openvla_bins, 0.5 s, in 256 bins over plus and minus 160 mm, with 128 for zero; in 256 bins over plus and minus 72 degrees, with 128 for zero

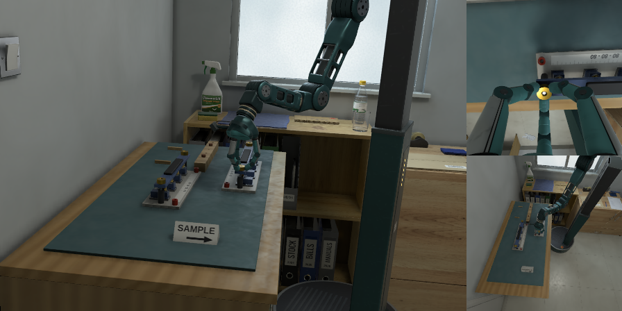R 24 32 1593, -4 96 27, 63 -18 75, 19, tips 0 -18 152, 15 9 151, -16 9 151. Base. Camera 1409, 5 -96 -27

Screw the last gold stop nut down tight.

128 127 128 128 121 126 42 128 112 135 145 138 138 109 140 138 128 128 128
